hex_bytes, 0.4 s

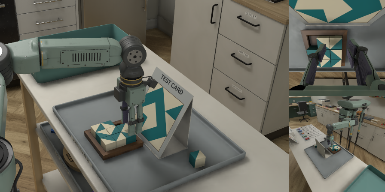R -15 738 1010, 0 100 0, 50 1 -86, 52. Base. Camera 828, 2 53 85, 100 -4 0

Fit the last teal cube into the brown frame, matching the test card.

8BAD227C97FB7FA85F903800800800
